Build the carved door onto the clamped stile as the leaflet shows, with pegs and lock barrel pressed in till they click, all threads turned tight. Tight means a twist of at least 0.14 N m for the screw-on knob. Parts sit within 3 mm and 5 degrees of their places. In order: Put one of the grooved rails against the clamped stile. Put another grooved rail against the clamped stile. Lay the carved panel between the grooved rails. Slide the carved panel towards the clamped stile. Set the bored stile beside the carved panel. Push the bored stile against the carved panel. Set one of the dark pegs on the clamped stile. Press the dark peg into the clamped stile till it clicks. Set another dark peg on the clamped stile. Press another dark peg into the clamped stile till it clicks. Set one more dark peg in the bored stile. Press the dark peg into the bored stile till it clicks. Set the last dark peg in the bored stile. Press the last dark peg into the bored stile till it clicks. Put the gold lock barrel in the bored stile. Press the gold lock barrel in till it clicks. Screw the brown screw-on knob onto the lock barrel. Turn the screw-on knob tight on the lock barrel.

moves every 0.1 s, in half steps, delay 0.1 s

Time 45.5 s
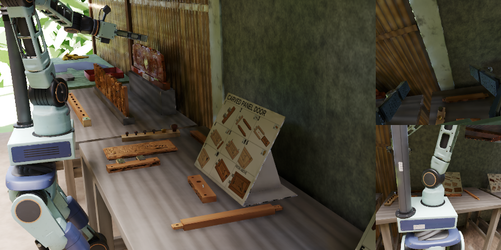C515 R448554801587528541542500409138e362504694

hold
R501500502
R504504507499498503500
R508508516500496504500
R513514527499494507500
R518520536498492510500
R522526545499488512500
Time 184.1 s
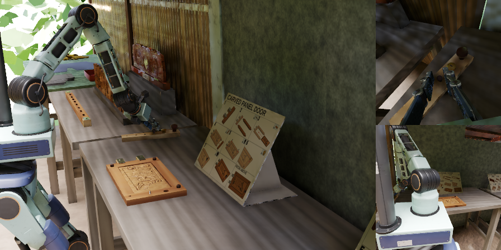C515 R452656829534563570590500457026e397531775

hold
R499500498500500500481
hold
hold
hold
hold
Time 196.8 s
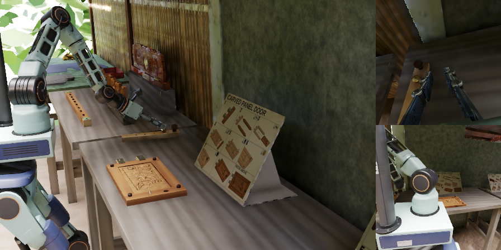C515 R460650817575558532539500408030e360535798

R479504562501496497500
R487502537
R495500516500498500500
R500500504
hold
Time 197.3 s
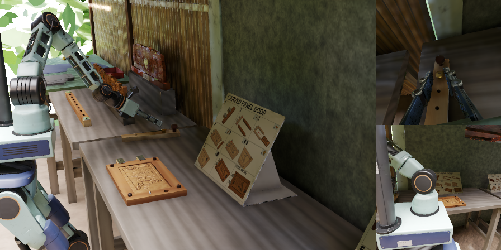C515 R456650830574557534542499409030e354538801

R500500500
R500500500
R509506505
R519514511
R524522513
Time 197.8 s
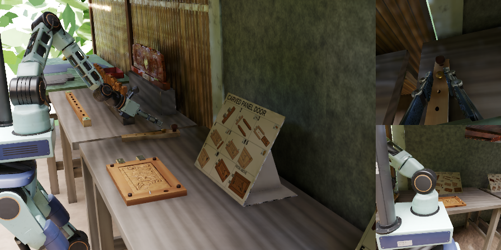C515 R458651830574557534542500409030e356540802

R523526511
R515522508
R506514504
R501506502
hold
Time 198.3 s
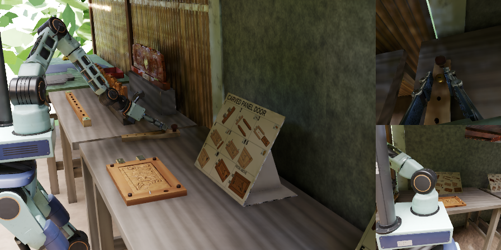C515 R462656832574557534542499409030e359545804

R500500500
R500500500500500500483
hold
R500500500
hold
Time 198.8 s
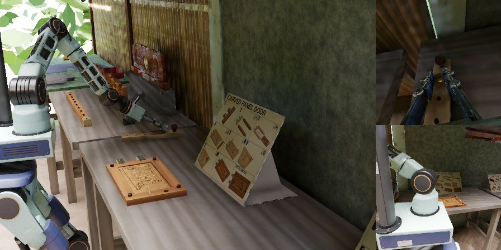C515 R462657833574557534542500409023e359545804

hold
hold
R500494500
R500490500
R499482498
R501476493500502500500
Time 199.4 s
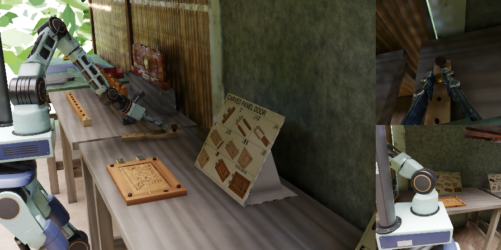C515 R462655832574557534542500409023e358543803

R502476477500506500500
R505478455502510499500
R507486428502516499500e497484490
R507494410500522500500e498488492
R510498397498526501500
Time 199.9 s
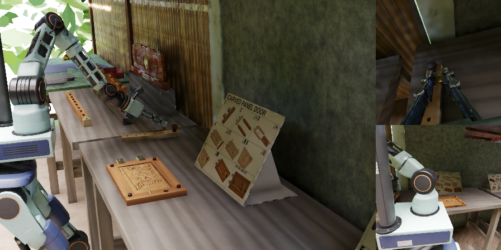C515 R462650820577557528533500406023e357538800

R511498392497526499500
R509500391499526498500
R509500391500528500500
R509500391500528500500e518498496
R511500392500526500500
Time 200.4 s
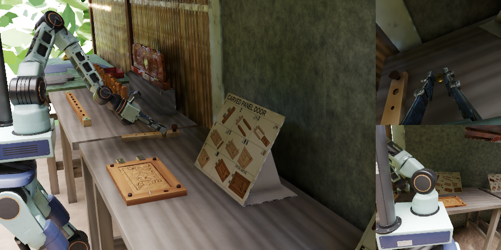C515 R464650791582557508510500400023e360537799

R513500391500526500500
R516498392498528501500
R519498393497528499500
R521500394499528498500e547508495
R524500395500528500500e555504489
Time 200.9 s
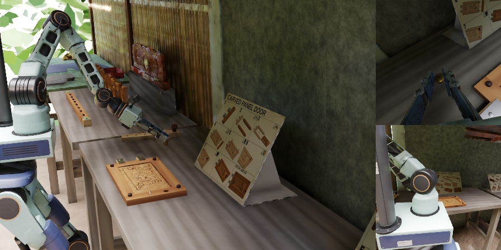C515 R467650761581557487485500401023e370538798

R522500395500526500500e553506490
R518500395500526500500e554508487
R516500392500526500500e556508483
R512500394498526501500e555506480
R505500393498526501500
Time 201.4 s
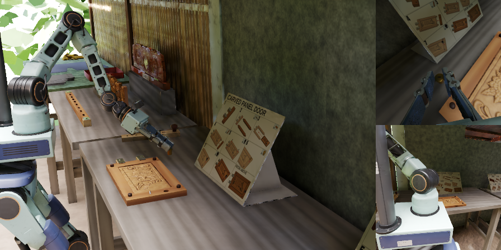C515 R472650732576557468461500408023e385540793

R499498394500524500500
R496498393500524500500
R494500392500526500500
R493500394500524500500
R494500394500524500500e557506457
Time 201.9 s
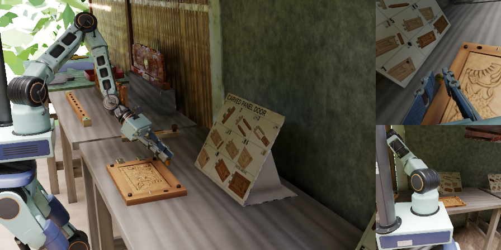C515 R471650703566557452441500419023e400541784

R498500392500526500500e556506455
R502502394500526500500e554514456
R505504397500526500500e554520456
R508508403500524500500e550524457
R506512417500520500500e544526463
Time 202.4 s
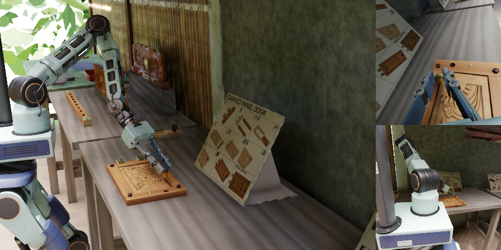C515 R470650673553557437423500436023e415545770

R504510440500516500500e531522473
R502506463500510500500e521516483
R500504482e511510495
Re504504498
hold
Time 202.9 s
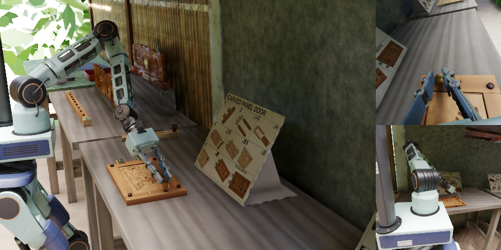C515 R471653661546558433417500444023e420549766

hold
R503502501
R504506500
R504512498
R502512499
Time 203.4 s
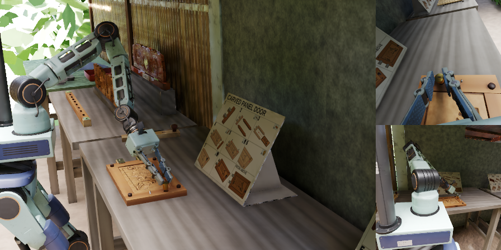C515 R471654661546558433417500444023e420550766

R500510500
R500508500
R500506500
hold
R500500500
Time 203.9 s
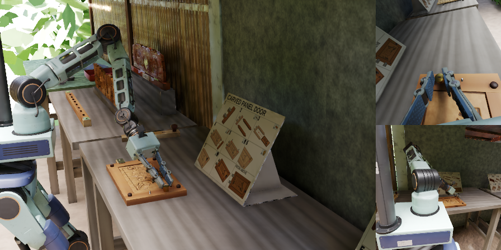C515 R471656661546557433417500444023e421552766

hold
Re500500500
R500508500e504506500
R500516500500500500510e507514501
R500514500500500500508e505514502
Re503508501
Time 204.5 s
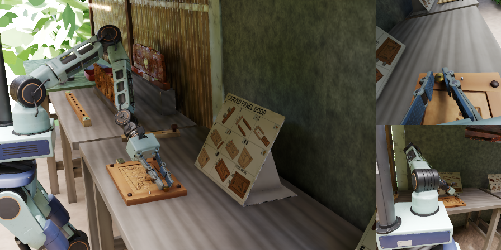C515 R471658661546558433417500444030e422554766

Re501498497
R500498500
R502490499
R502484499
R500488500
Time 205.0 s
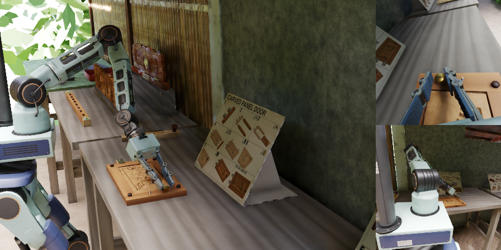C515 R472656661546557433417500444031e422552766

hold
hold
hold
R500500500500500500469
hold
hold
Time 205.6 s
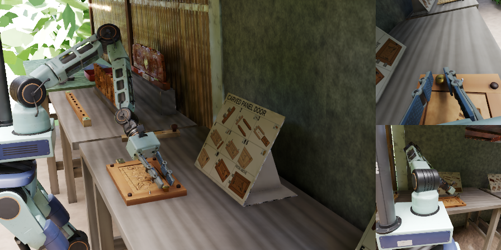C515 R472656661546558433417500444021e422551766

hold
R500500500
hold
R500504500
R500510500e504508500
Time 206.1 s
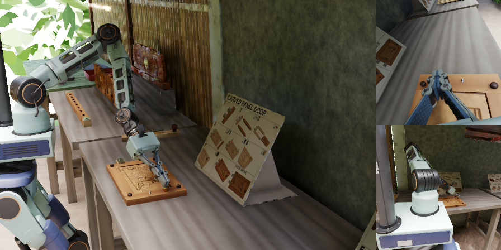C515 R472656661546558433417500444000e422552766

R500516500e506514499
R500522500e509518500
R500524500e511520499
R498528501e511520499
R500528500e509516496
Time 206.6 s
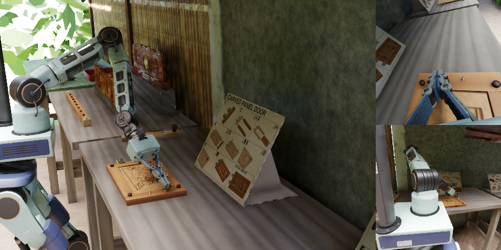C515 R472658661547556432417501444000e423555767

Re506508495
hold
hold
R500516500e505498491
R498508501e500488491
R499494507e492472488
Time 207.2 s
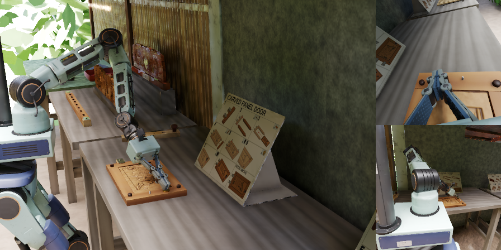C515 R472658661547556432417501444000e423555766

R498480519504496505540e481454489
R501472538511490508500e471434485
R500478558515486513500e461422479
R499488579517482516500e456418470
R498496592520478517500e453418463
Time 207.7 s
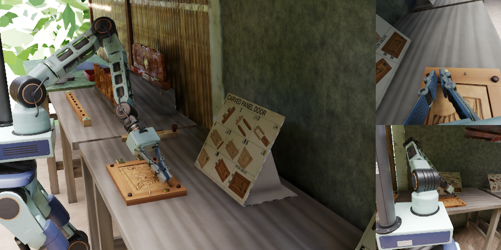C515 R472654671547565441422500437023e414538762

R500498596520476519500
R498498597521476521500
R498496597520476523500
R499496598519476524500
R499496598518476522500
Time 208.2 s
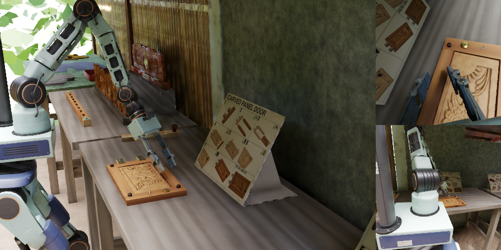C515 R472653697544583465438500422046e402521752

R499496598516476523500
R498496597515476526500
R498496597515476526500
R497494597515476526500e505494464
R496496600513476527500e512502479
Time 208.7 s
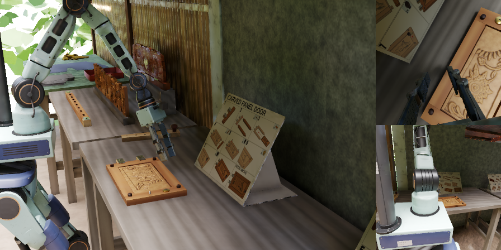C515 R472651725528595486458499409046e399516742

R496498600511476528500e521512488
R497498597511478528500e525518497
R497496597511480526500e528522506
R498494601508480525500e529526517
R498496604504484518500
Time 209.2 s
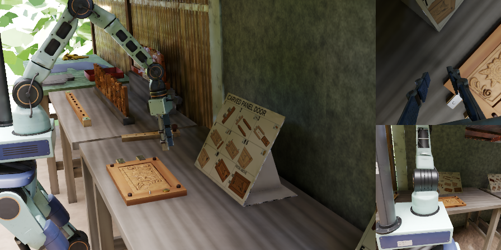C515 R472650752505600498478499403046e405520743

R498496604503490512500
R498496604
R499494603
R498494606
R498494606
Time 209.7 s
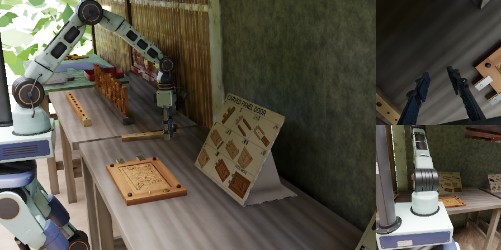C515 R473648777500600499482499402046e407526754

R497496606e498526555
R498496606e499528556
R498494606e501532551
R499494603e501536548
R498494604
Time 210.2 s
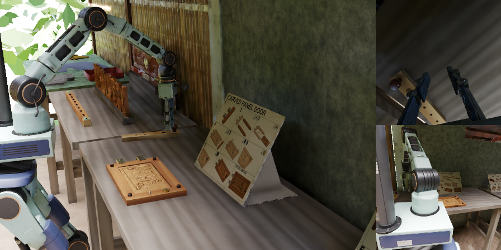C515 R473647807500600499482500402046e408535768

R499494603
R498496597
R499498583
R500496563
R500498540
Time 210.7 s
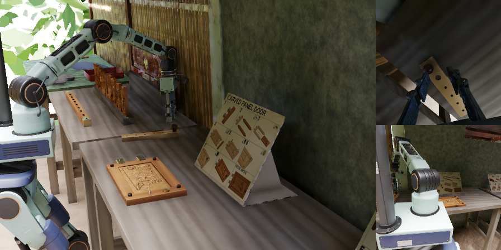C515 R474645832500600499482500402046e410548780

R500500518
hold
hold
hold
R505506497
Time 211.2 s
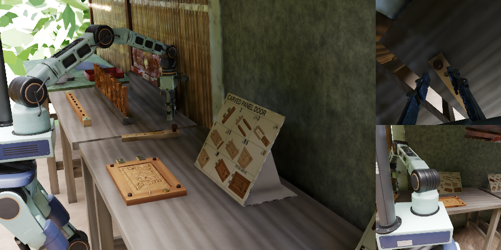C515 R474645836501600500482500402046e410550781

R512516497
R515526495
R515530495
R512528497
R505526497
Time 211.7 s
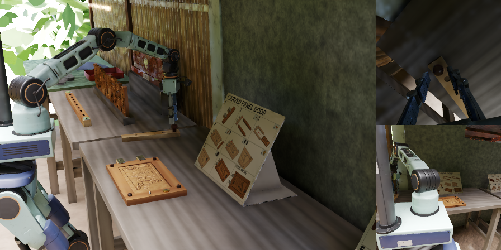C515 R477650835501600500482500402046e412554781

R502522499
R500520500
R500518500500502500500
R500512500
R500504500500500500500
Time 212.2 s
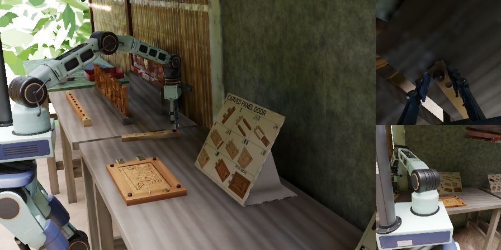C515 R477656834500600500481500402046e413557782

hold
R500500500500500500475
hold
hold
hold
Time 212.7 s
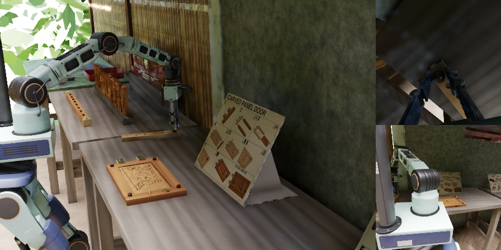C515 R477656834500600500481500402031e413557782

hold
hold
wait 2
R500494500
R499488498
R499480494
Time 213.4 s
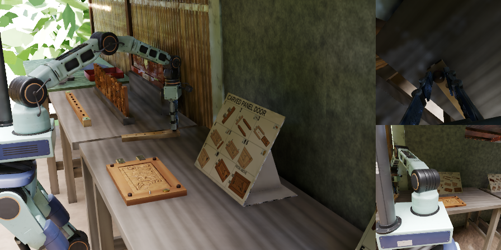C515 R477655834500600500481500402030e413556781

R499472489500502500500
R499462471500506500500
R498456450498510501500e484446477
R495458427498512501500
R493466412501514502500
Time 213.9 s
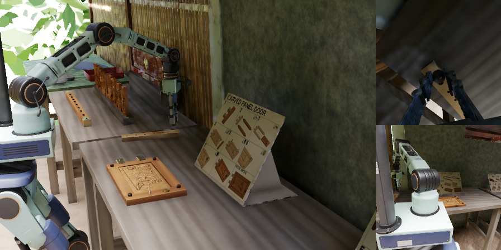C515 R476646824501600500475500403030e410543776

R494480401501516502500
R494490394498518501500
R493498394498518501500
R493498394498518501500
R494498392498518501500e487464460
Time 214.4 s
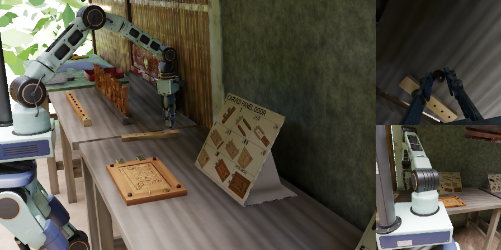C515 R473643792501600500458501409030e406528761

R494500394498516501500e488468461
R493500394498516501500e489472459
R494500392498518501500e490476458
R494500392498518501500e492478457
R495500395500516500500e493480459
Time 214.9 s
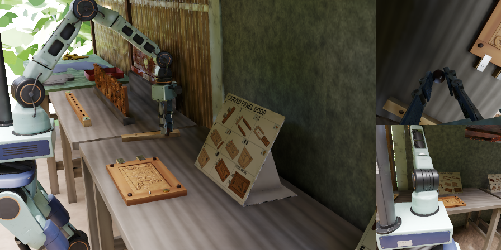C515 R471643766500600500445500417030e402520749

R495498395500516500500
R493498394498516501500
R494500392498518501500
R494502394500518500500
R495500395500516500500
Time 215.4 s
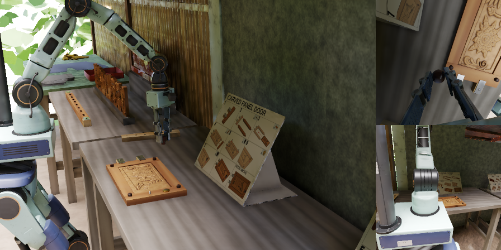C515 R468643734501600500431501427030e401516738

R494498392498516501500
R494500394498518501500e502498468
R494500392500518500500e505500469
R494500396500516500500
R494500394498516501500
